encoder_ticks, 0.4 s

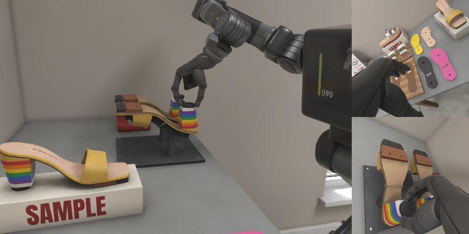R joints 133 44 -115 133 80 -98 127, 405 -215 165, 1 -1 -100, 71 -70 2, 33, tips 15 22 124, 24 69 126, 6 71 126, -10 41 57, -22 41 52. L joints 119 71 -57 133 100 -107 63, 326 266 315, 0 0 -100, -100 0 0, 96, tips 15 12 123, 21 -106 124, 4 -106 125, -13 -107 122, -28 -104 102. Torso joints 216. Base. Camera 708 535 343, -32 -91 -27, -94 33 1
3563,2549,744,3558,2957,936,3491,33,15,22,124,24,69,126,6,71,126,-10,41,57,-22,41,52,3403,2850,1395,3563,3181,830,2761,96,15,12,123,21,-106,124,4,-106,125,-13,-107,122,-28,-104,102,216,0,0,2048

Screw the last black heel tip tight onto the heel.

3556,2802,762,3619,2859,1239,2850,43,15,17,124,24,76,126,6,76,125,-10,40,62,-21,39,56,3403,2850,1396,3562,3181,830,2761,96,15,12,123,21,-106,124,4,-106,125,-13,-107,122,-28,-104,102,215,0,0,2048
